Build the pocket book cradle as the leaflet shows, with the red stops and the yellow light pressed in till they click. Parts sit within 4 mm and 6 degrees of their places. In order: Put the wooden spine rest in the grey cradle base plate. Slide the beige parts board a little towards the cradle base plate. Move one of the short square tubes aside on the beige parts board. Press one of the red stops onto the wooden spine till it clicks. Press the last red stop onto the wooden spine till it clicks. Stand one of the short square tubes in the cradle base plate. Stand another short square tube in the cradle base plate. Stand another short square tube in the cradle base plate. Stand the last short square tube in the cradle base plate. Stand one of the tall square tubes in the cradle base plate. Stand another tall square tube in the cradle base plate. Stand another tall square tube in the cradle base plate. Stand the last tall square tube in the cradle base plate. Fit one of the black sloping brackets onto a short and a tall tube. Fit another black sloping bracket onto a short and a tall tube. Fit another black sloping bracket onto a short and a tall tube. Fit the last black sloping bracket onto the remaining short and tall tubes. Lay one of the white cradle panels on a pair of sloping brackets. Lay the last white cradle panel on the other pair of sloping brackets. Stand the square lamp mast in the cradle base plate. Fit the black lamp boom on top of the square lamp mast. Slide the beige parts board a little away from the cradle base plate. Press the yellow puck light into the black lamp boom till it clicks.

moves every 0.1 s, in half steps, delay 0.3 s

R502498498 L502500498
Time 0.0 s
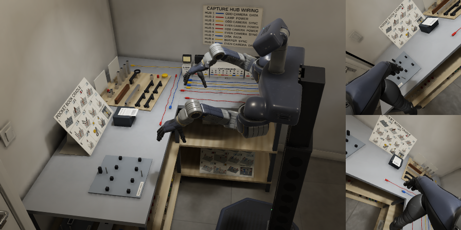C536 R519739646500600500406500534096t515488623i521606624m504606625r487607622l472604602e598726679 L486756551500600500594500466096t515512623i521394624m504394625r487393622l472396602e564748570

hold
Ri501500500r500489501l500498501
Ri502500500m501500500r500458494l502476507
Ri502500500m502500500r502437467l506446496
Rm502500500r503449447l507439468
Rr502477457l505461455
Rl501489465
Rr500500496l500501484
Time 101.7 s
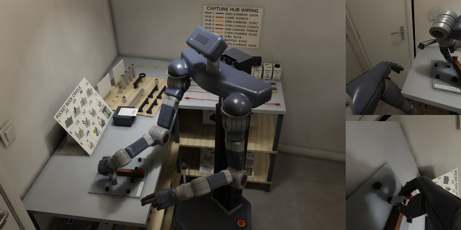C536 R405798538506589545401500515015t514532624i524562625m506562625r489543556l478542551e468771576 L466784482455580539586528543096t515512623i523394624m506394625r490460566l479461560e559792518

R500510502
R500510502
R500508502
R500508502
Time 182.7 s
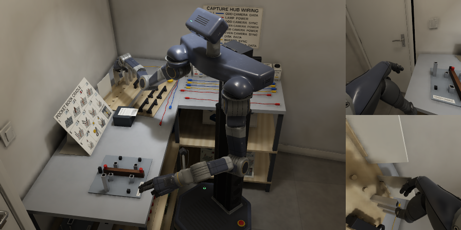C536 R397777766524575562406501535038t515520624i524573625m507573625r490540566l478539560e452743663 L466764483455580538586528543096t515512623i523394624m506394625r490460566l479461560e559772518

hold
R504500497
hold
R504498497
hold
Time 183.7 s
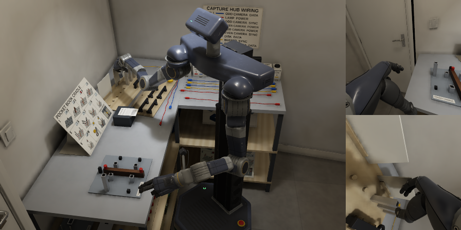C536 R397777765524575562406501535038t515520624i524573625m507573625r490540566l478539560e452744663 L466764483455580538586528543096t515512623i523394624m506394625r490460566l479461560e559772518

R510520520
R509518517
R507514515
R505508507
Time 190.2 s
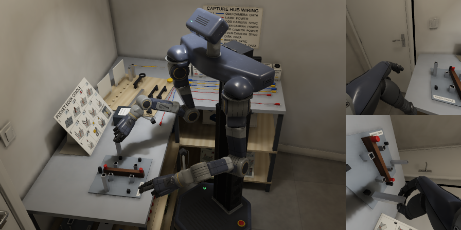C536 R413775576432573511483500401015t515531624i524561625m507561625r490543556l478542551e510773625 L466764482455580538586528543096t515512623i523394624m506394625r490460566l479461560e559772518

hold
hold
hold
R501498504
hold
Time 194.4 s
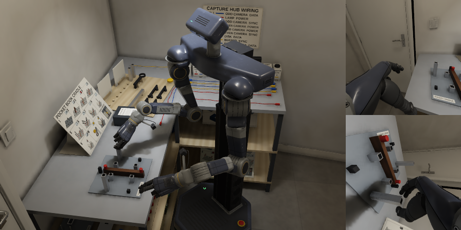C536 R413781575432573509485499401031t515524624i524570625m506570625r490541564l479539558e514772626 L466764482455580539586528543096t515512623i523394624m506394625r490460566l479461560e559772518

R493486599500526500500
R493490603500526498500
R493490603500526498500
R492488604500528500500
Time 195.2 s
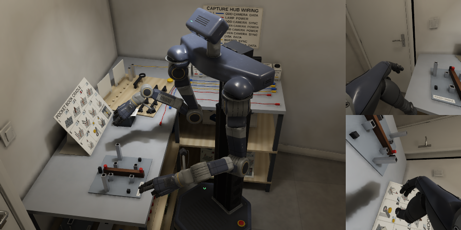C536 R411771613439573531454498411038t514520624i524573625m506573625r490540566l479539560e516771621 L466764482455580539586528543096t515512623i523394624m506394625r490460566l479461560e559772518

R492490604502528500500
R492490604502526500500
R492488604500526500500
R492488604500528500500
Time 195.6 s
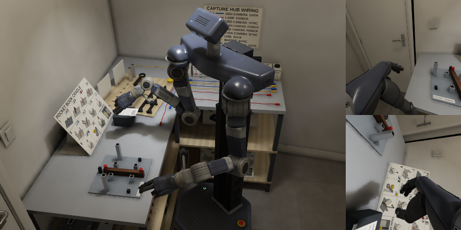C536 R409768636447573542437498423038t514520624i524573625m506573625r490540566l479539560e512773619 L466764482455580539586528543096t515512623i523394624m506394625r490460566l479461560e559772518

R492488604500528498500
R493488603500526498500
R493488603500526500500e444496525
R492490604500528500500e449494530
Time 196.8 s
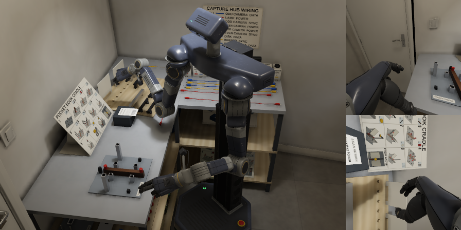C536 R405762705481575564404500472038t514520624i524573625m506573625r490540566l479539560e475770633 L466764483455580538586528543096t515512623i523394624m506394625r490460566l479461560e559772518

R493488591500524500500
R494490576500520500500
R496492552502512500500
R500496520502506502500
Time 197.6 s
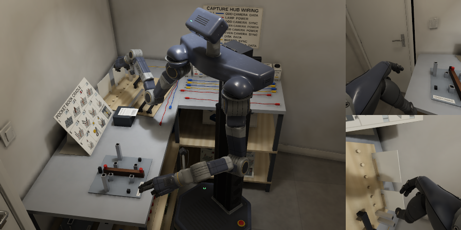C536 R403759736500575567400500500038t514520624i524573625m506573625r490540566l479539560e460758648 L466764483455580538586528543096t515512623i523394624m506394625r490460566l479461560e559772518

hold
hold
R504498497
hold
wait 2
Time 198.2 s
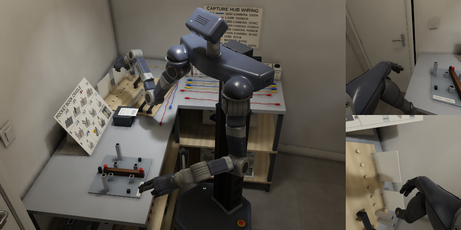C536 R403759736500574567400499500038t514520624i524573625m506573625r490540566l479539560e460759648 L466764483455580538586528543096t515512623i523394624m506394625r490460566l479461560e559772518

R502502500 L502504500
R502514500e498516500 L502516500e500516498
R504532499e498534500 L504532499e500534498
R504544499e500544500 L504544499e500544500
R502550500e504546497 L502550500e501544506
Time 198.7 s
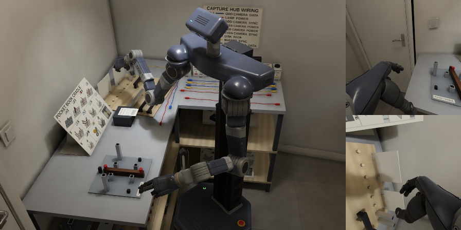C536 R403759736500574567400499500038t514520624i524573625m506573625r490540566l479539560e460759648 L466765483455580538586528543096t515512623i523394624m506394625r490460566l479461560e559772518

R502548500e502544498 L502548500e501542504
R504540499e500540500 L502540500e500540500
R504536499e500540500 L504538499e500540500
R502534500e498538502 L504536501e500540498
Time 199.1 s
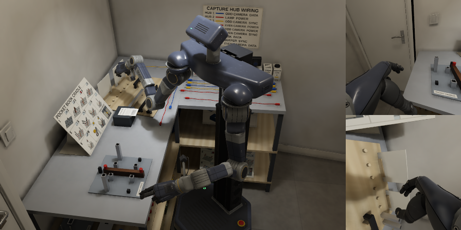C536 R403770736500574567400500500038t514520624i524573625m506573625r490540566l479539560e460768647 L466775483455580538586528543096t515512623i523394624m506394625r490460566l479461560e560780519

R502526500e495536505 L502526502e500538490
L502510500e498522490
hold
hold
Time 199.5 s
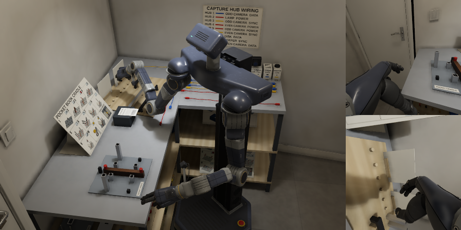C536 R403778736500574567400499500038t514520624i524573625m506573625r490540566l479539560e460776647 L466783483455580539586528543096t515512623i523394624m506394625r490460566l479461560e560789519

hold
hold
R499492529500506500500
R497486560500514500500
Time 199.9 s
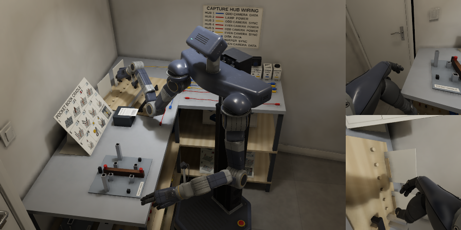C536 R403779736500574567400499500038t514520624i524573625m506573625r490540566l479539560e460779648 L466784483455580538586528543096t515512623i523394624m506394625r490460566l479461560e559792518

R495484580500520500500
R493484589500524500500
R494484593500524500500
R494488593500524500500
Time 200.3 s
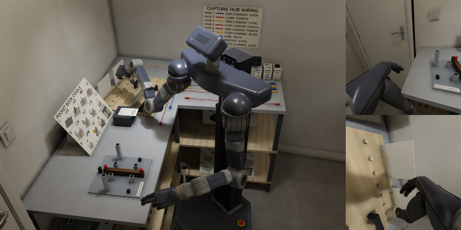C536 R403777744504574567400500507038t514520624i524573625m506573625r490540566l479539560e457776651 L466784483455580538586528543096t515512623i523394624m506394625r490460566l479461560e559792518

R493492591502524502500
R495496589502522502500
R502506571502516500500
R506516550502508500500
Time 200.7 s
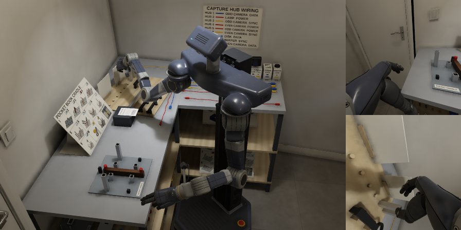C536 R401775762516575564403501523038t514520624i524573625m506573625r490540566l479539560e452763663 L466784483455580538586528543096t515512623i523394624m506394625r490460566l479461560e559792518

R505514526
hold
hold
R502498500500500502500
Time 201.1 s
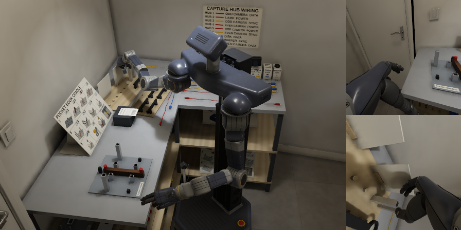C536 R401777779524574562406501535038t514520624i524573625m506573625r490540566l479539560e452750673 L466784483455580538586528543096t515512623i523394624m506394625r490460566l479461560e559792518

hold
R505500503
R509512513
R512526522
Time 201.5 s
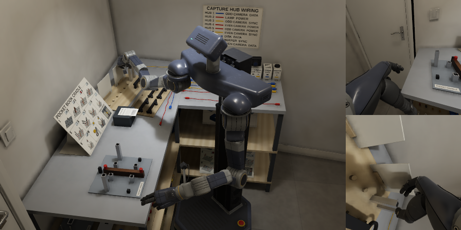C536 R401777779523574563406500535038t514520624i524573625m506573625r490540566l479539560e452750674 L466784483455580538586528543096t515512623i523394624m506394625r490460566l479461560e559792518

R513528524500498500500
R512522522
R509518517
R507516513
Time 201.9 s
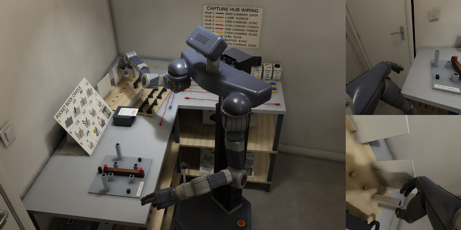C536 R402780782523574563406500535038t514520624i524573625m506573625r490540566l479539560e453748676 L466784483455580538586528543096t515512623i523394624m506394625r490460566l479461560e559792518

R503508507
R505502503
hold
Rt501503500i500496500m500497500
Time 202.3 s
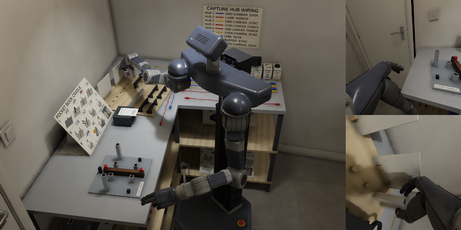C536 R404785786523574563406500534038t514520624i524573625m506573625r490540566l479539560e456744680 L466784483455580538586528543096t515512623i523394624m506394625r490460566l479461560e559792518

Rt501511500i500489500m500489500
Ri500489500
Rt500510500i500488500m500489500
Rt500508500i500495500m500496500
Rt500499500i500499500m500501500
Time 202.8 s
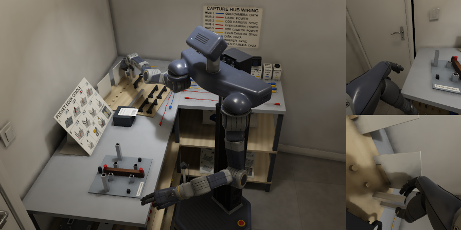C536 R404786786523574563406500534031t515524624i524569625m506570625r490540566l479539560e456743680 L466784483455580538586528543096t515512623i523394624m506394625r490460566l479461560e559792518

Rt501506498i499498499m500499499r500500499l500500499
Rt501512496i499494497m500494497r500500497l501500497
R504496499t502516495i498492497m500492497
R504486499i499492497r500500497l501501497
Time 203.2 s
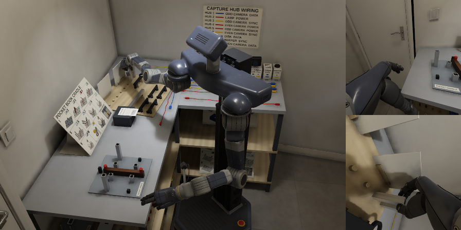C536 R404786786523574563406500534017t515530625i524562626m506563626r490540566l479539560e456743680 L466784483455580538586528543096t515512623i523394624m506394625r490460566l479461560e559792518

R502472498t501516495i499491497m499492497r500500497l501500497
R502462498
R504460499r500500497l500500498
R504474499r500500497l500500498
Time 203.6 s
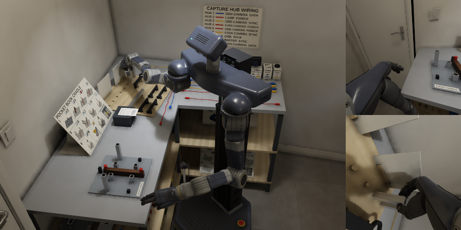C536 R404785786523574563406500534015t516531624i523561625m507562625r490540563l479539557e456743680 L466784483455580538586528543096t515512623i523394624m506394625r490460566l479461560e559792518

hold
Rr499501498l500501498
hold
R503496495
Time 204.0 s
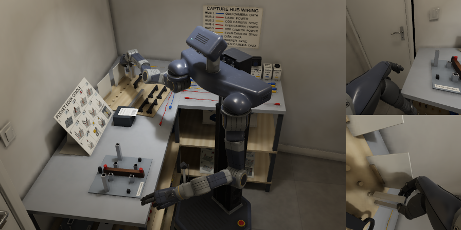C536 R404778786523574563406500534015t515531624i524561625m506561625r491540559l479539554e455742680 L466784483455580538586528543096t515512623i523394624m506394625r490460566l479461560e559792518

R499488474500496502500t502516495r500501499l500501499
R496480450503490504500
R495476430505486503500
R493468412505482505500r500502499l500501500
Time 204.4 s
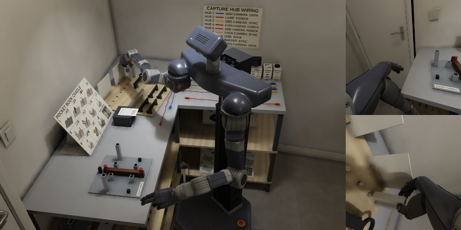C536 R404778785522574563406500534015t515531624i524561625m506561625r490541557l479540552e455743680 L466784483455580538586528543096t515512623i523394624m506394625r490460566l479461560e559792518

R491464400505480505500
R490464398505480505500
R490464398503480506500
R490464398503480504500
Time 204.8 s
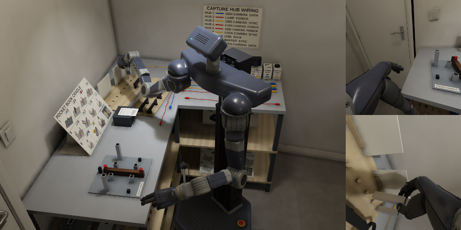C536 R401772769512573568403495522015t515531624i524561625m506561625r490542556l478542551e452758668 L466784483455581538586528543096t515512623i523394624m506394625r490460566l479461560e559792518

R488464396505480503500e501532451
R488464396505480505500
R490462398505480505500
R490462398503478506500
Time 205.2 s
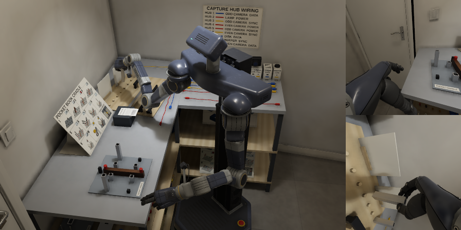C536 R398764747499570571401492507015t515531624i524561625m506561625r490543556l478542551e453770656 L466784483455581538586528543096t515512623i523394624m506394625r490460566l479461560e559792518

R490464398503478506500
R490466398503480504500
R492468396503480504500
R494470393505480503500
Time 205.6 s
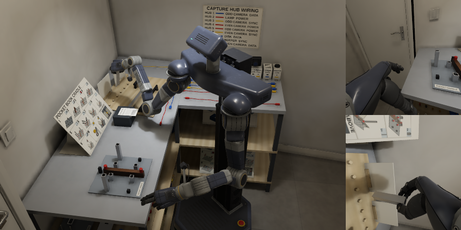C536 R395757724484567573401487491015t515531624i524561625m506561625r490543556l478542551e455776646 L466784483455580538586528543096t515512623i523394624m506394625r490460566l479461560e559792518

R496472395505478503500
R498474394503478504500
R502476394503480504500
R504478393502480502500
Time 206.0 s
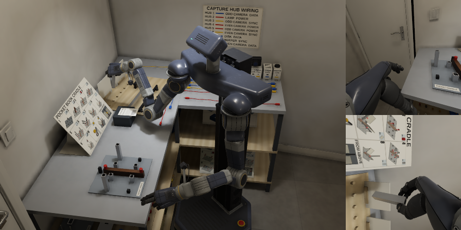C536 R392750702472563572404485475015t515531624i524561625m506561625r490543556l478542551e457780639 L466784483455580538586528543096t515512623i523394624m506394625r490460566l479461560e559792518

R506480393502480500500
R508484393502480500500
R510488394502478500500
R514490395500478500500
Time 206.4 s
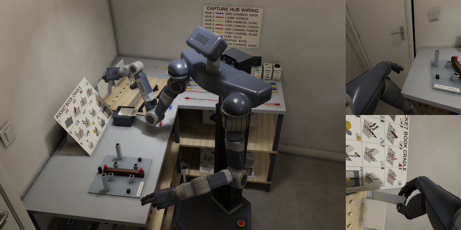C536 R391745678460561568409485460015t515531624i524561625m506561625r490543556l478542551e459783633 L466784483455580538586528543096t515512623i523394624m506394625r490460566l479461560e559792518

R516492395500480500500
R518494395502480498500
R516496415502484498500
R508498458
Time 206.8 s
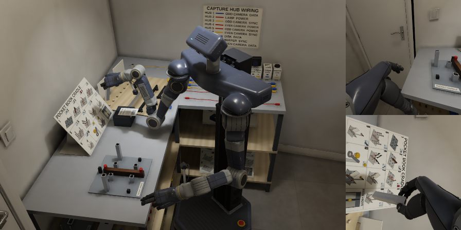C536 R393743655449560562417485446015t515531624i524561625m506561625r490543556l478542551e460784628 L466784483455580538586528543096t515512623i523394624m506394625r490460566l479461560e559792518

hold
Rm500493498
hold
hold
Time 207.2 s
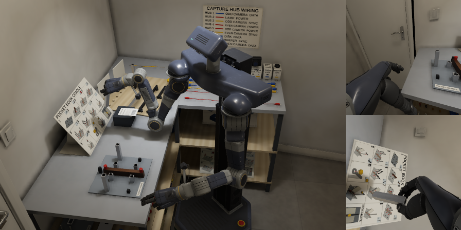C536 R395742640445560558422487439015t516531624i524561625m506561625r490543556l478542551e461785624 L466784482455580539586528543096t515512623i523394624m506394625r490460566l479461560e559792518

R512500457500492498500
R522502412501484496500
R528504395501480496500 L502500500
R530506394501480496500
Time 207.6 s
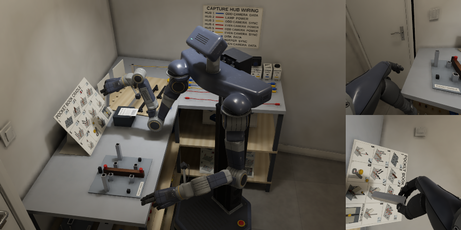C536 R395742640445560558422487439015t516531624i524561625m506561625r490543556l478542551e461785624 L466784483455580538586528543096t515512623i523394624m506394625r490460566l479461560e559792518

R531508398501482496500
R532510400501482494500
R534512400499482494500
R534514400499482494500
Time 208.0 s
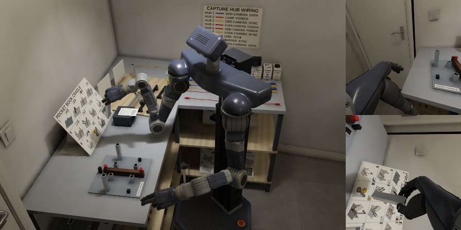C536 R400744616439561550431490428015t516531624i524561625m506561625r490543556l478542551e462786619 L466784482455580538586528543096t515512623i523394624m506394625r490460566l479461560e559792518

R536516401500482492500
R536516401500484492500
R536516401501484494500
R536516401499482494500
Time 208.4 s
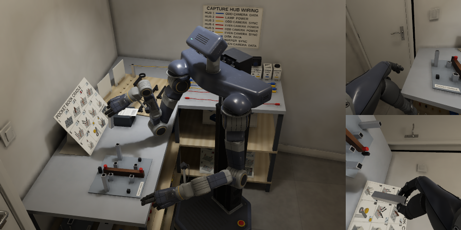C536 R406747594436564542441493419015t516531624i524561625m506561625r490543556l478542551e464786613 L466784483455580538586528543096t515512623i523394624m506394625r490460566l479461560e559792518

R534514402499482494500
R534514402501482494500
R536516401500482492500
R536516401498482492500
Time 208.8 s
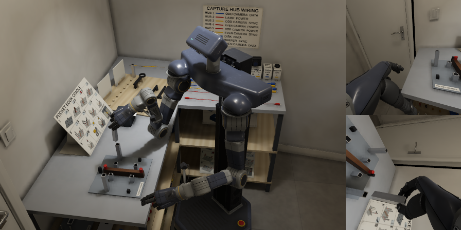C536 R414751571434567534451496413015t516531624i524561625m506561625r490543556l478542551e464785606 L466784482455580538586528543096t515512623i523394624m506394625r490460566l479461560e559792518

R534516402499482494500
R534514404499482494500
R534514404498482492500
R534516404498482492500
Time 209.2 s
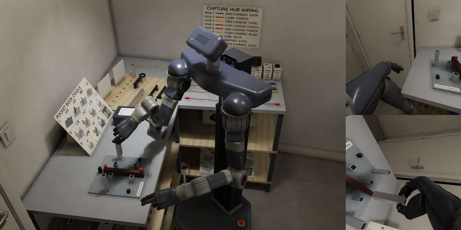C536 R421755549434571525463499407015t516531624i524561625m506561625r490543556l478542551e464783599 L466784482455580538586528543096t515512623i523394624m506394625r490460566l479461560e559792518

R533524406499482494500
R530536415499484494500
R520558445499490496500
R508578480
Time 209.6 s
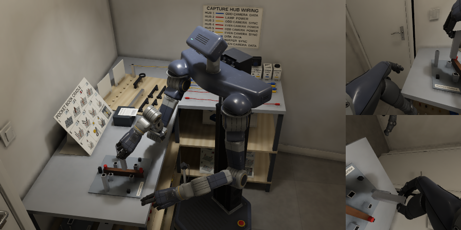C536 R428759527435574517475501403015t516531624i524561625m506561625r490543556l478542551e464779591 L466784482455580538586528543096t515512623i523394624m506394625r490460566l479461560e559792518

R502578500498498500500
R499560504498498500500
R501534504
hold
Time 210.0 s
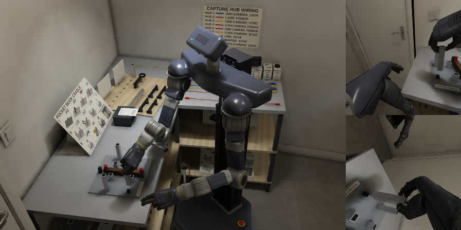C536 R431773516436576514481502402015t516531624i524561625m506561625r490543556l478542551e468781591 L466784482455580539586528543096t515512623i523394624m506394625r490460566l479461560e559792518

hold
hold
hold
hold
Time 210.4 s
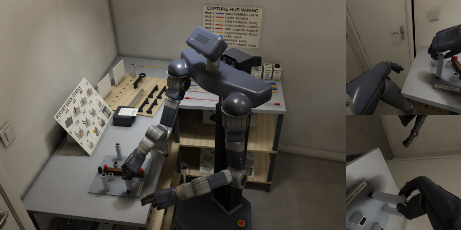C536 R431779516436576513482501402015t516531624i524561625m506561625r490543556l478542551e471785596 L466784482455580539586528543096t515512623i523394624m506394625r490460566l479461560e559792518

R499498504
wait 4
R500500502500500502500
R498500502501500504500
R498502502499500504500
R498502502499500504500
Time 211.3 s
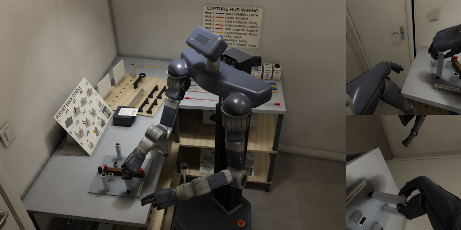C536 R431779516436576513482501402015t516531624i524561625m506561625r490543556l478542551e471785596 L466784482455580539586528543096t515512623i523394624m506394625r490460566l479461560e559792518

hold
R498502502501500504500
R498502502499500504500
hold
